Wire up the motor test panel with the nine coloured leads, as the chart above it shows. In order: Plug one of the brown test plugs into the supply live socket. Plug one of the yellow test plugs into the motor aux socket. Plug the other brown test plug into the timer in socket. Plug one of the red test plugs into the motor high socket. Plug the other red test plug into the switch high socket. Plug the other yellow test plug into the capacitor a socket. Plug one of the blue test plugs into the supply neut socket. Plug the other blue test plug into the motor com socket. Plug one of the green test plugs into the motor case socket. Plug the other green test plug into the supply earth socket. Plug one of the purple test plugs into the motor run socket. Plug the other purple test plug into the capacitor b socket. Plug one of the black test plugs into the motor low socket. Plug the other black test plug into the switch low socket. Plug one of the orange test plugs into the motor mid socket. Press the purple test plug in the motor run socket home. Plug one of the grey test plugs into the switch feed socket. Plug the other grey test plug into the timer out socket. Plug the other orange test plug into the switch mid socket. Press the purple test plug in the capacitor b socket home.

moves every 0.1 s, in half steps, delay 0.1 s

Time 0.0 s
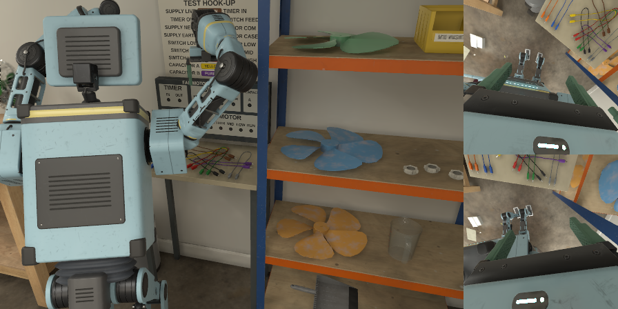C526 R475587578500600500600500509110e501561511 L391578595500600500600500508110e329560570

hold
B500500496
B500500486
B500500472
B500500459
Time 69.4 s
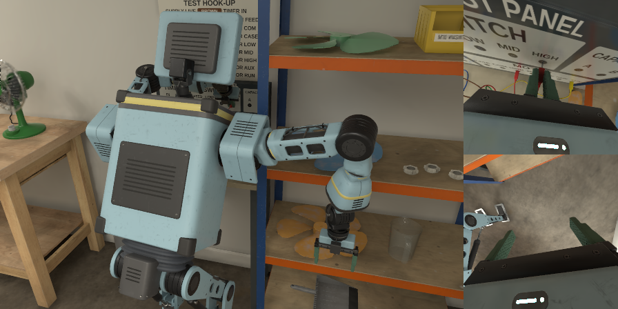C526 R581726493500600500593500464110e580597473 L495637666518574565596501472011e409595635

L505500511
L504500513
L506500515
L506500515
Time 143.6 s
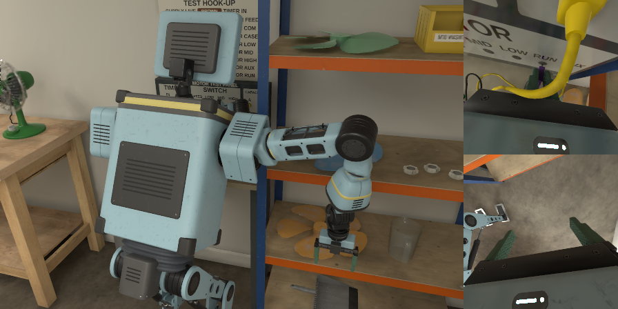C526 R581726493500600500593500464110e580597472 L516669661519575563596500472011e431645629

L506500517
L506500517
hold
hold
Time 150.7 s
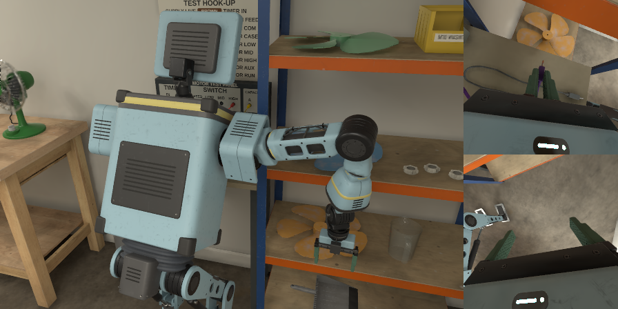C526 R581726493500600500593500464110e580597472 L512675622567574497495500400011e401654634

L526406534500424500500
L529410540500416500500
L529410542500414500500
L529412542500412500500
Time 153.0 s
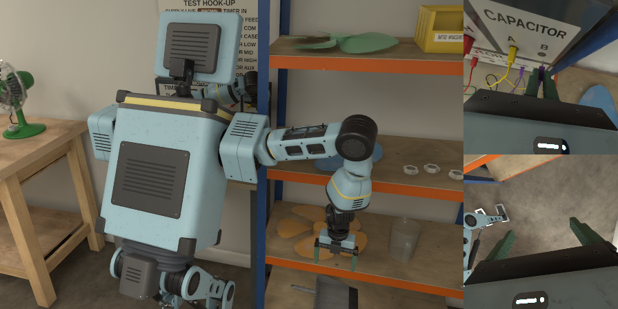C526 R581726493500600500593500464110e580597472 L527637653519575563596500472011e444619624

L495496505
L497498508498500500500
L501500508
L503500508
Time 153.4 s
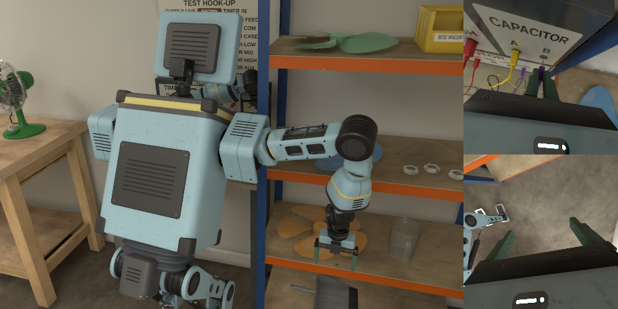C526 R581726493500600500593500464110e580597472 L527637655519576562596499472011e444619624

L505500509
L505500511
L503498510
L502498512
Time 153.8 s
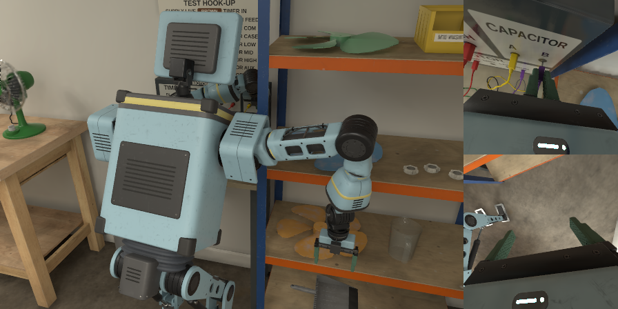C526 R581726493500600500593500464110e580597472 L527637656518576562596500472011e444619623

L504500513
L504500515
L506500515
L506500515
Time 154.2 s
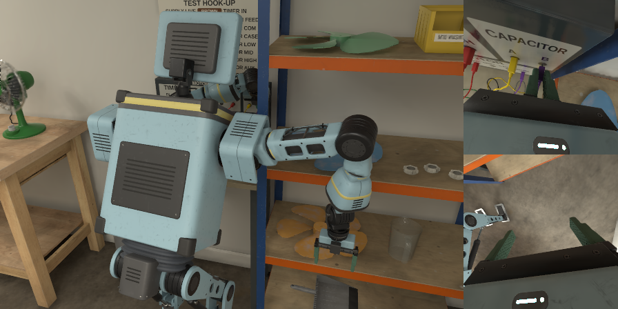C526 R581726493500600500593500464110e580597472 L528637658518576562596500472011e445618623

L506500517
L506500517
hold
hold
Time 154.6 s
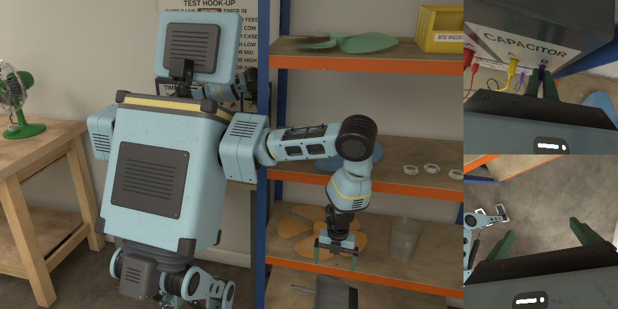C526 R581726493500600500593500464110e580597472 L528637659518577562596500472011e445618623

hold
L502500502
L500500498
hold
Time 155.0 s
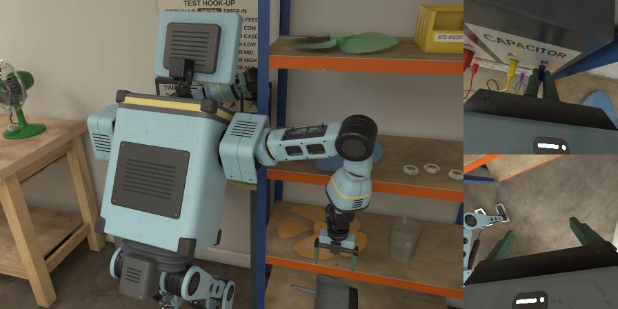C526 R581726493500600500593500464110e580597472 L528637659518576562596500472011e445618623

hold
L500500498
hold
L500500498500500500513
hold
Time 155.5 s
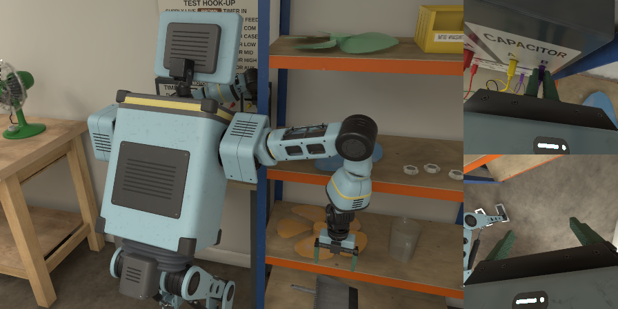C526 R581726493500600500593500464110e580597472 L528637659519576563596499472022e445619623

L501496496
L494480485
L488462466
L483442443e492462501
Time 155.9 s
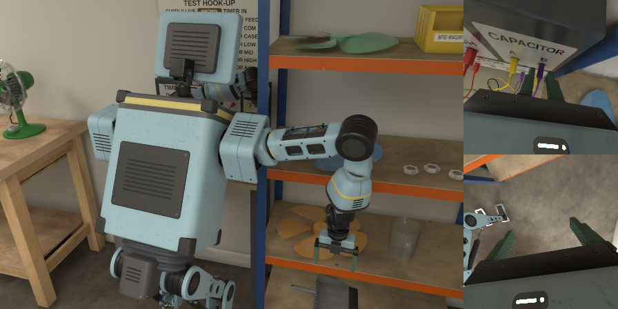C526 R581726493500600500593500464110e580597472 L527632655519576563596499472024e444617623

L480436427500504500500e483434504
L472468422500520500500e461452521
L464512423500540502500e440498538
L460544436500560502500
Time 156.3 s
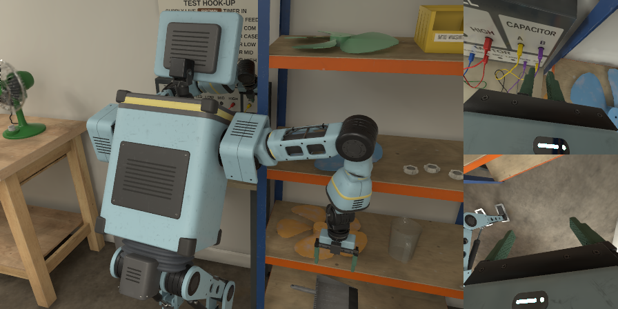C526 R581726493500600500593500464110e580597472 L520627637531575558588500453024e436609628

L462558451500578500500
L463566457498588500500
L461566456498590500500e396588536
L461566456500590500500
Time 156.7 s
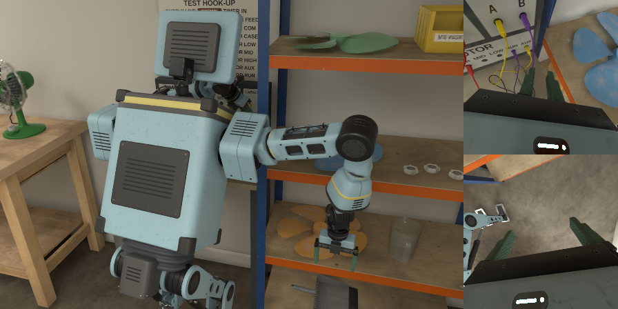C526 R581726493500600500593500464110e580597472 L513639629557575533550500413024e415625638

L463564457500588500500
L463562457498588498500
L463562459498586498500
L465558463498586498500
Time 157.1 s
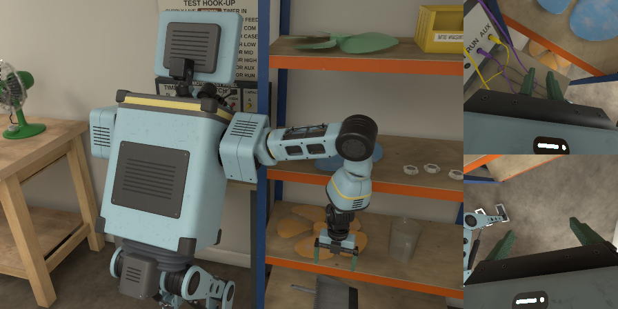C526 R581726493500600500593500464110e580597472 L504654618565575487480501402024e399639639

L466554465498584500500
L465548461500586500500
L462542453500588498500
L459536444500588500500
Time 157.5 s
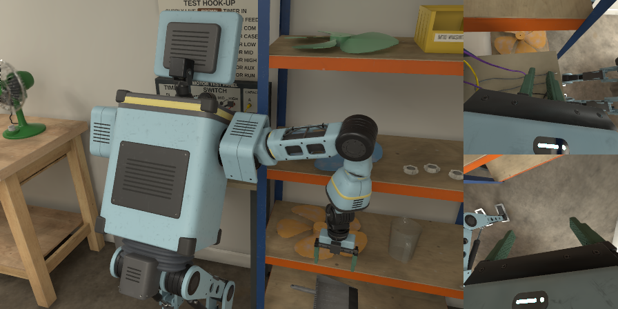C526 R581726493500600500593500464110e580597472 L497662611548574454430500428024e398647637

L457534442500588500500
L461532446500588500500e553502493
L463534457500588500500e559492494
L466532471500588500500e568488491
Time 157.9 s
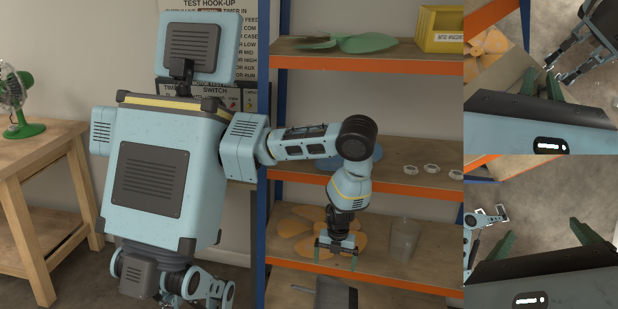C526 R581726493500600500593500464110e580597472 L487671599504574433400500494024e409649635

L468532482500590500500e570470491
L477530505500588500500e571436495
L485530536502584500500e578420492
L492524545502568500500e566432487
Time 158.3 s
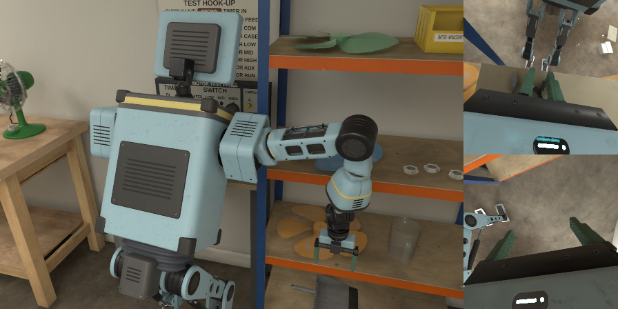C526 R581726493500600500593500464110e580597472 L483677602463574444416500555024e424637634

L494516529500548500500e546454486
L494510513500528498500e523470493
L497506504500512498500e510480497
L500502500500504500500
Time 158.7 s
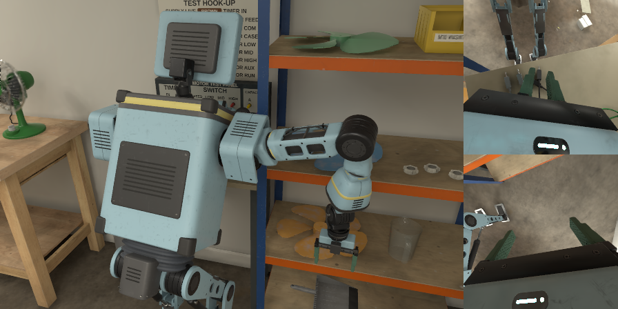C526 R581726493500600500593500464110e580597472 L482679605454574451427501569024e431630632

hold
hold
hold
L496508499507494493496e483484510
L492518497514488488500e465480518
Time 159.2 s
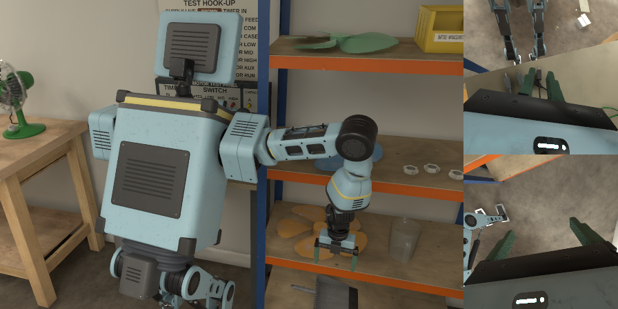C526 R581726493500600500593500464110e580597472 L482680605456576452427500568020e430629632

L489526494520482485500
L489534492522480483500
L491540493518484484500
L493544495512490489500
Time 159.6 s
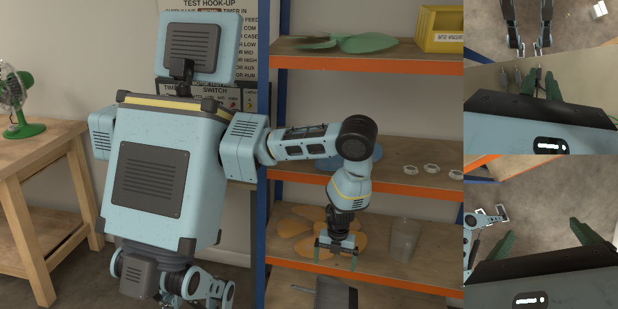C526 R581726493500600500593500464110e580597472 L480686603469586458419500559020e420628636

L496538497506494497500
L498528498
L500516498500500500500
hold
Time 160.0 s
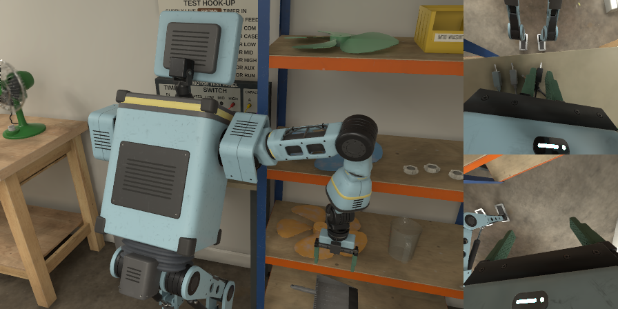C526 R581726493500600500593500464110e580597472 L479693603473588461417499556020e419631636

hold
hold
L500500500500500500480
hold
hold
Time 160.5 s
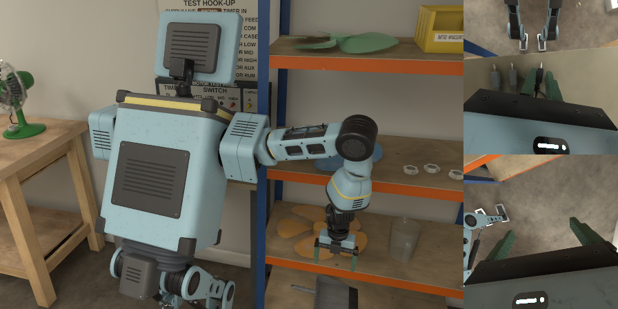C526 R581726493500600500593500464110e580597472 L479693603473588461417500556012e419631636

hold
hold
hold
L500476500e498480502
L500450500500496500500e497466504
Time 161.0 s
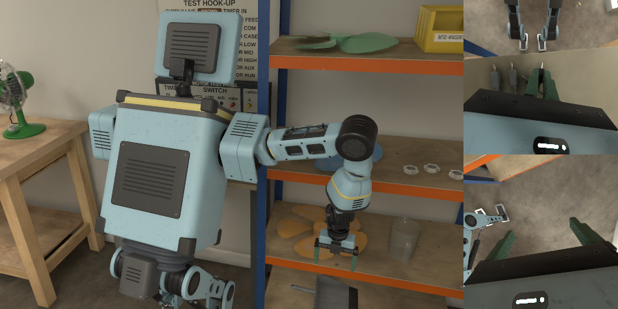C526 R581726493500600500593500464110e580597472 L479690603474588461417500556011e419629637

L504430503500478500500e483462508
L504426503496456501500e464466511
L507446505494436501500e448478513
L511476510494422501500e442492512
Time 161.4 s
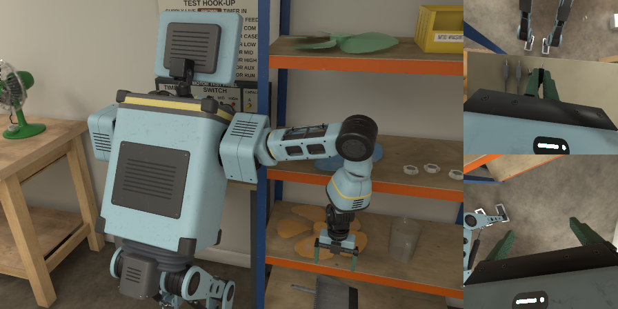C526 R581726493500600500593500464110e580596472 L480678603486587453404500529011e412622639

L515490520494416501500e434500511
L518490533494416499500e432498509
L520492543494416499500e437496506
L523492552494416497500e441490502
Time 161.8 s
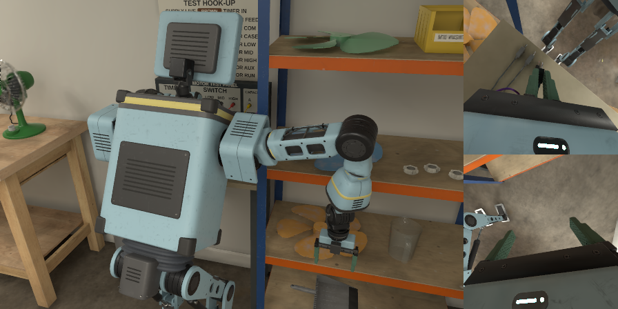C526 R581726493500600500593500464110e580597472 L485675611521585451409500459011e398622641

L525492558494416497500e443488500
L524492560497416496500e454480498
L523492556497416496500e458474496
L522490547497418496500e473456494
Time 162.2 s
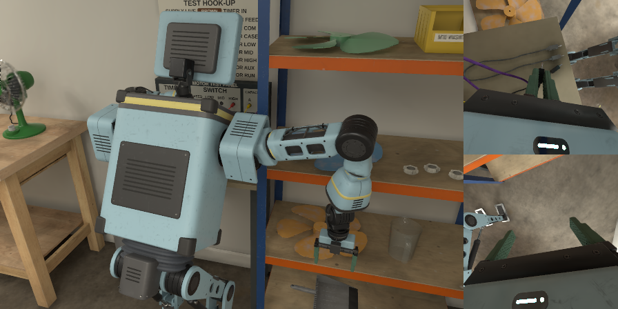C526 R581726493500600500593500464110e580596472 L489673622547582468443500418011e387617640

L515494536499428496500e487444494
L514490530501438496500
L511494526499442496500
L513492524499442496500e506488499
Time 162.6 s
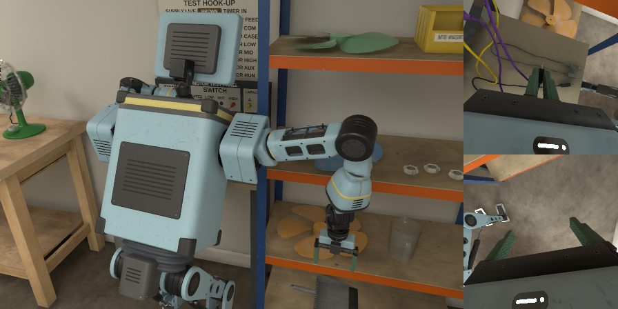C526 R581726493500600500593500464110e580597472 L493672630560580497494500400011e386607639

L513496524499442496500e509524507
L513496526501440496500e513552508
L514494532503430496500e527558510
L517492539503420494500e554540505
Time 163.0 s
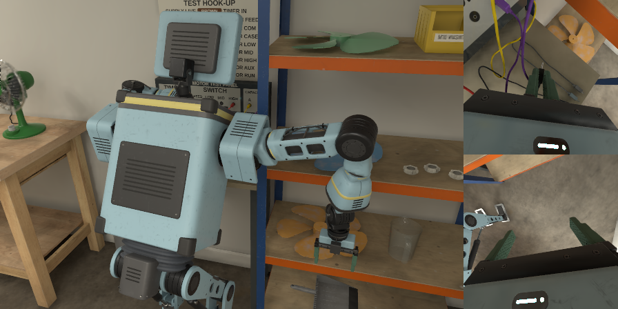C526 R581726493500600500593500464110e580597472 L495671635558579522535500406011e390615640

L519492539503416494500
L519490539504414497500
L518492543506414497500e598498489
L520494549506422497500e597500483
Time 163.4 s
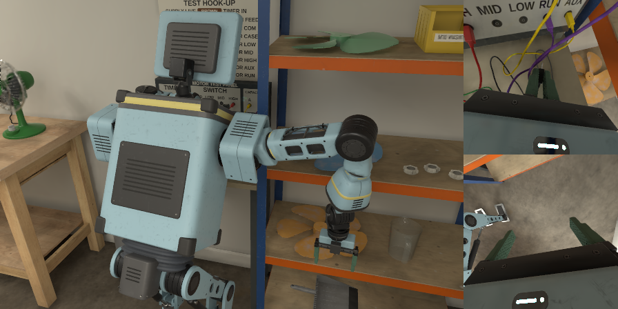C526 R581726493500600500593500464110e580597472 L499669643536576554583500445011e408618639

L522502563504444499500e569506485
L521510571502466500500e542510489
L516512561502484500500e525510493
L511510540e510506497
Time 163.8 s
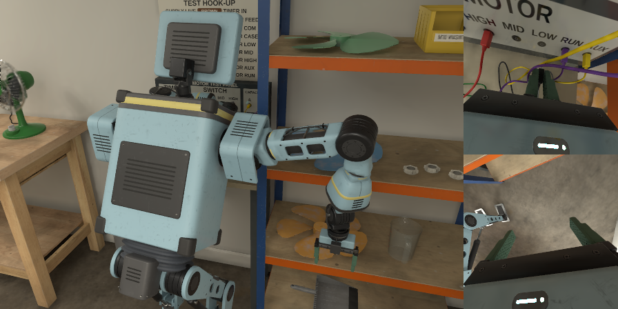C526 R581726493500600500593500464110e580597472 L504671658518574564596500472011e419619637

L507504521
hold
L499500504
L500502502
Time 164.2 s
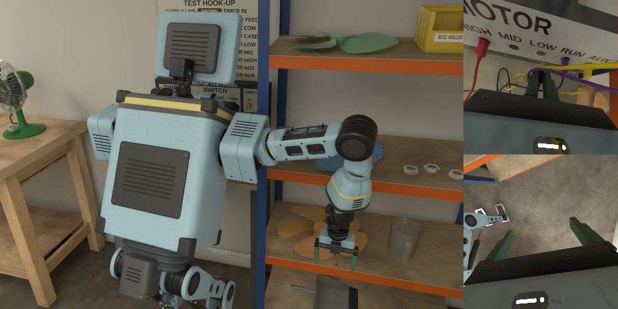C526 R581726493500600500593500464110e580597472 L504671660519574564596500472011e419620637

hold
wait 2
L500498500
L498496502498500500500
L497494504496498499500
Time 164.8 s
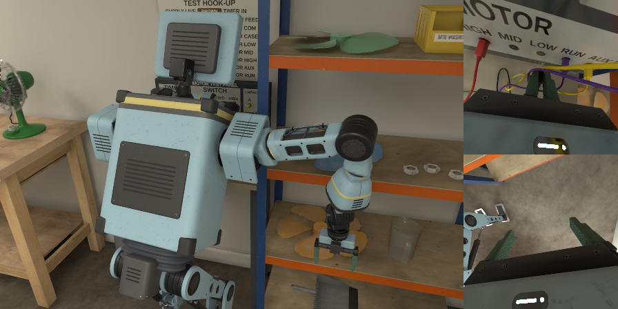C526 R581726493500600500593500464110e580597472 L504671660519575564596500472011e419620637

L495492505496498501500
L495492505496500501500
L496492503
L497494504498500502500
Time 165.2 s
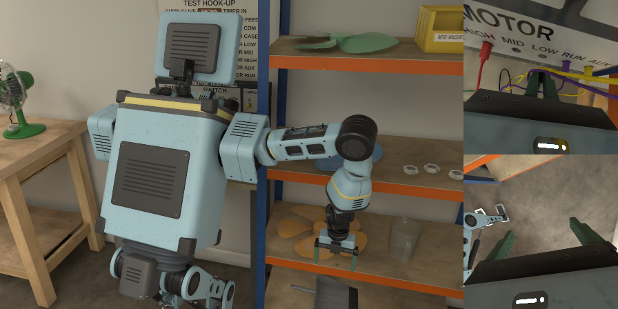C526 R581726493500600500593500464110e580597472 L503669661518576562596500472011e418619637

L499496506498500502500
L503498510
L503500510
L503502510
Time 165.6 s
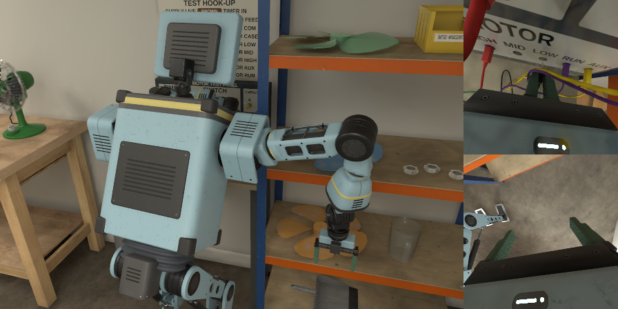C526 R581726493500600500593500464110e580597472 L503669663517577561596500472011e418619637

L503500510
L503500510
L503500508
L505500511
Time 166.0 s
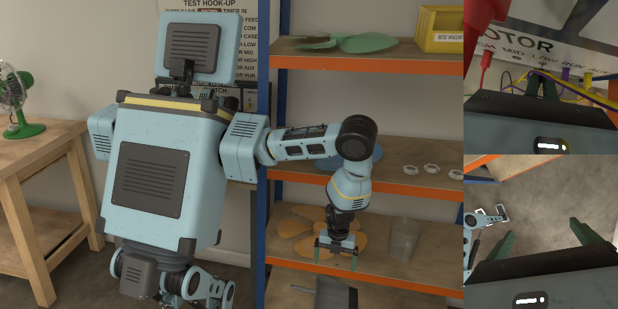C526 R581726493500600500593500464110e580597472 L504669664517577561596500472011e418619637

L504500513
L506500515
L506500515
L506500515
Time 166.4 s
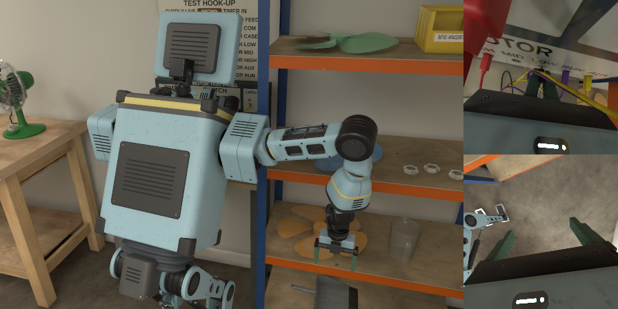C526 R581726493500600500593500464110e580597472 L504669666517578560596501473011e419619637

L506500515
hold
hold
hold
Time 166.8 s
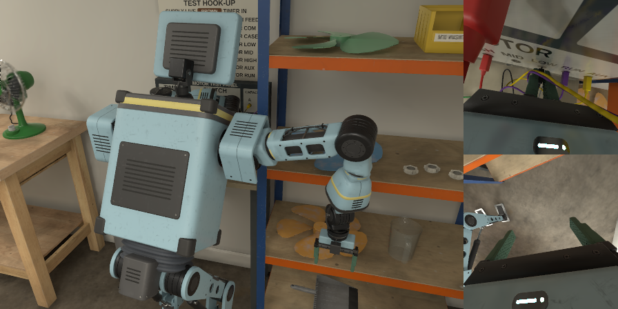C526 R581726493500600500593500464110e580597472 L504669666516578560596501473011e419619637

hold
hold
L506500517
L508500519
L507500523
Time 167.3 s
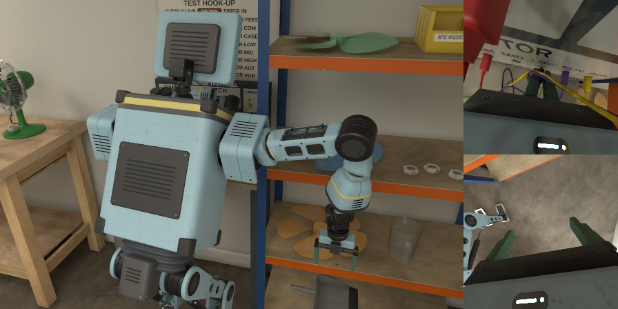C526 R581726493500600500593500464110e580597472 L504669666516578560596501473011e419619637

L509500525
L508502527
hold
hold
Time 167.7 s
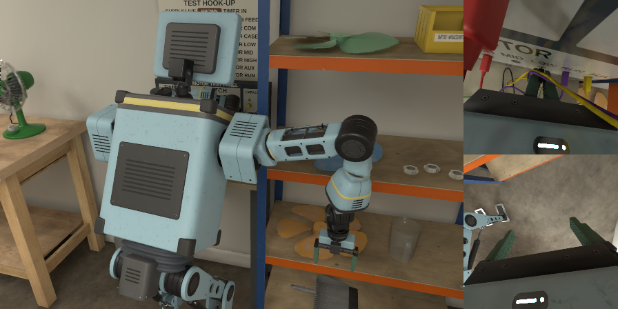C526 R581726492500600500593500464110e580597472 L504669666516579559596501472011e419619637

hold
L507502525507500495500
L505500523509500495500
L503500521511502495500
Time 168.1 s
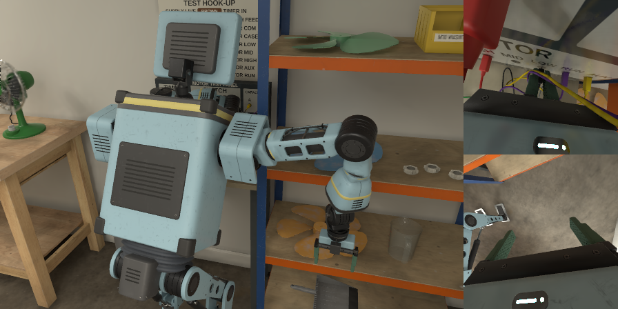C526 R581726493500600500593500464110e580597472 L505669667517577561596501473011e419620637

hold
hold
L504500515
hold
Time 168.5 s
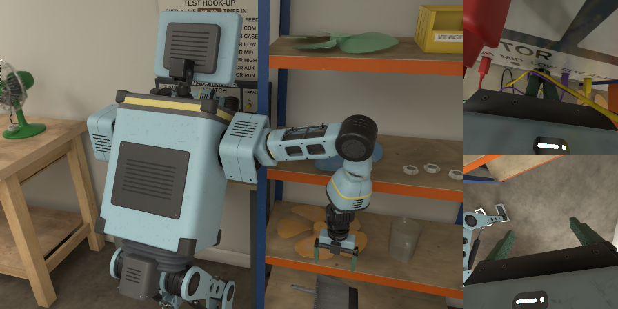C526 R581726493500600500593500464110e580597472 L505669667518576562596500472011e418620637

hold
hold
hold
L501500508
L500500502
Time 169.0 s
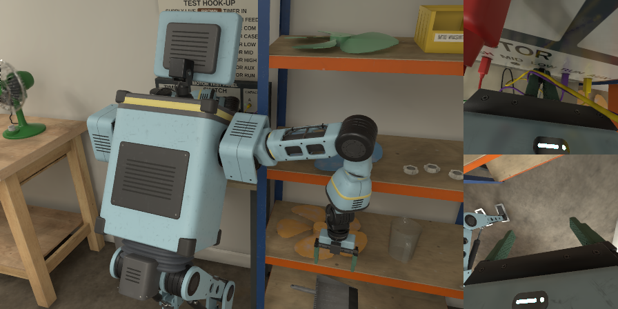C526 R581726493500600500593500464110e580597472 L505669667518576562596500472011e418620637

hold
hold
L500498502
hold
L500500502500498500513
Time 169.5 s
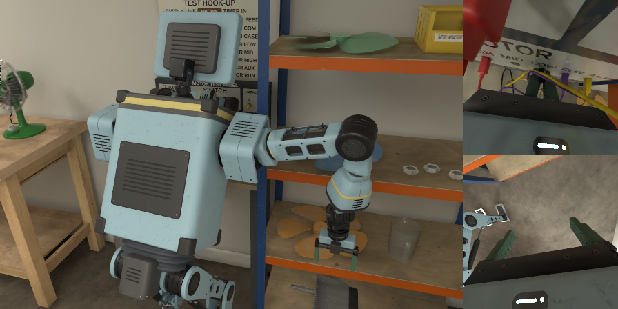C526 R581726493500600500593500464110e580597472 L505669667518576563596500472011e418620637

hold
L500498498
L496484485
L490464468
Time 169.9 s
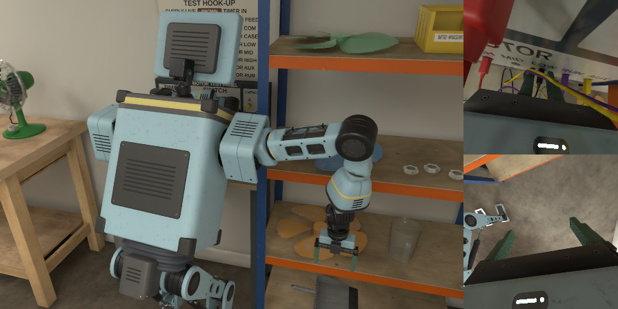C526 R581726493500600500593500464110e580597472 L504667666518576563596500473024e418619637

L485444448
L479438431500504500500e486460500
L475458418500518500500e469464504
L473490414500534500500
